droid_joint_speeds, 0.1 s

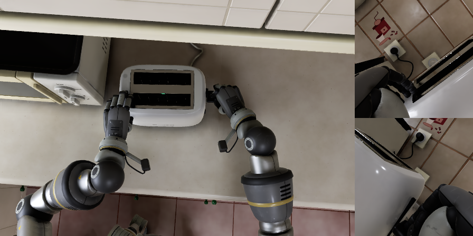R joints 80 4 -56 54 80 -40 -20, 749 138 111, 14 44 -89, 57 69 44, 0, tips 18 37 67, 14 41 105, 5 37 62, -8 34 56, -18 33 50. L joints 35 40 -13 130 -2 -88 52, 600 307 161, 51 17 -85, -74 -42 -53, 49, tips 13 -10 105, 18 -70 105, 4 -75 105, -10 -66 102, -23 -68 92. Torso joints 231. Camera 512 111 1001, 15 9 -98, 50 -87 0

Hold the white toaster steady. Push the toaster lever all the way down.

[-0.09, -0.02, 0.02, -0.07, 0.02, 0.06, -0.14, 1.00, 0.000, 0.000, 0.000, 0.000, 0.000, 0.000, 0.000, 0.000, 0.000, 0.000, 0.000, 0.000, 0.000, 0.000, 0.000, 0.00, -0.01, -0.01, 0.00, -0.01, 0.00, 0.00, 0.57, 0.000, 0.000, 0.000, 0.000, 0.000, 0.000, 0.000, 0.000, 0.000, 0.000, 0.000, 0.000, 0.000, 0.000, 0.000, 0.000]
